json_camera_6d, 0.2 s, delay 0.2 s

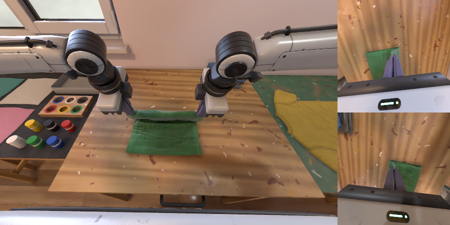R 119 2 459, 0 41 91, -2 91 -41, 5. L -148 -4 465, 1 41 91, 2 -91 41, 3. Base. Camera 1304, 0 -63 -77
{"right": {"position": [0.119, 0.002, 0.459], "rotation": [1.000, 0.018, -0.006, -0.019, 0.913, -0.408], "gripper": 0.005}, "left": {"position": [-0.148, -0.004, 0.465], "rotation": [-1.000, -0.011, 0.019, 0.017, -0.912, 0.409], "gripper": 0.003}, "base": [0.000, 0.000, 0.000]}

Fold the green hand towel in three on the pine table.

{"right": {"position": [0.118, 0.056, 0.459], "rotation": [1.000, 0.015, -0.010, -0.018, 0.933, -0.360], "gripper": 0.007}, "left": {"position": [-0.150, 0.049, 0.464], "rotation": [-1.000, -0.015, 0.014, 0.019, -0.934, 0.358], "gripper": 0.000}, "base": [0.000, 0.000, 0.000]}
